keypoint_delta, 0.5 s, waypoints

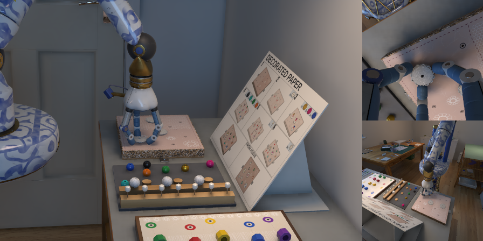R -79 653 1493, 0 100 0, 72 0 70, 36, tips 0 -26 146, 22 13 146, -23 13 146. Base. Camera 1474, 2 37 93, 100 -5 0

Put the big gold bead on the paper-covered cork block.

R500500500490501492509501510t500494500i506504500m495503500 B500500500
